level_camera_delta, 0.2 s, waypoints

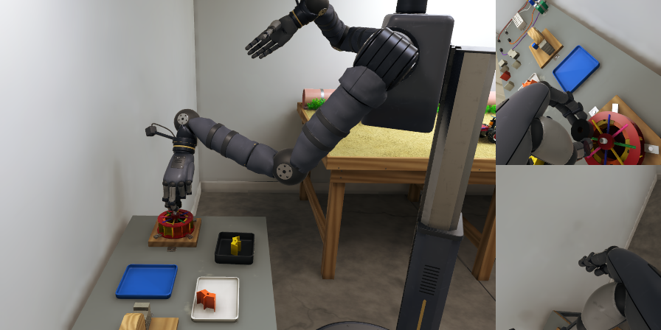R 28 109 1318, -72 47 -51, -36 38 85, 96, tips 15 -12 123, 21 106 124, 4 106 125, -13 107 122, -28 104 102. L -191 503 976, 1 99 12, 16 -12 98, 24, tips 15 -28 124, 23 -67 125, 6 -68 125, -10 -42 57, -22 -41 52. Camera 1468, 1 37 93, 100 -2 0

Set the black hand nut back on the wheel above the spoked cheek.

R500500500 L495499517500469500485t500488497i499505498m500507498r500499499l500499499
